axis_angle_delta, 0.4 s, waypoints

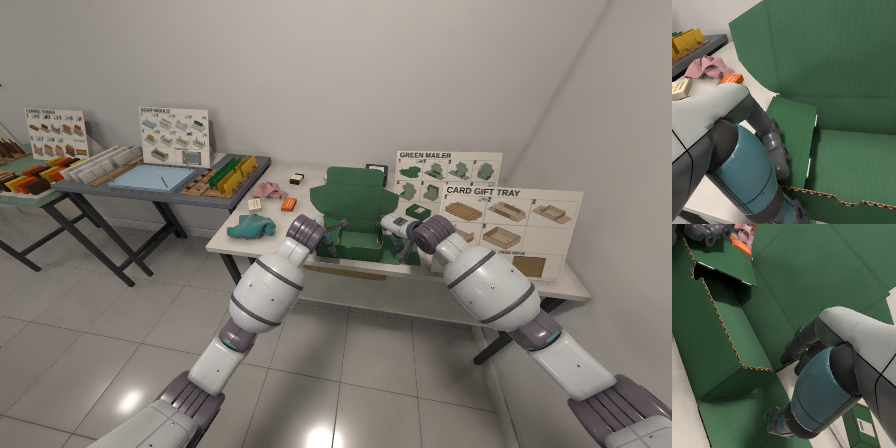R 806 -152 832, 36 -5 -93, 78 57 27, 59, tips 22 25 153, 31 107 156, 4 102 154. L 779 71 832, 22 -32 -92, -90 -43 -6, 71, tips 20 0 154, 29 -38 118, 7 -143 153. Base. Head 4 42. Camera 207 6 1432, 74 5 -67, 7 -100 0

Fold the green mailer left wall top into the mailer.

right position: -0.3 0.8 2.7; rotation: 0.25 0.96 0.07 6.5; gripper: 0.6; thumb: 0.2 2.8 -0.8; index: -0.1 -3.4 -0.6; middle: 0.3 -2.1 -0.2
left position: 0.0 -0.1 -0.3; rotation: -0.19 0.25 -0.95 0.7; gripper: 7.2; thumb: 0.0 0.0 0.0; index: 0.0 -0.8 0.8; middle: 0.0 0.7 0.0
base: 0.0 0.0 0.0
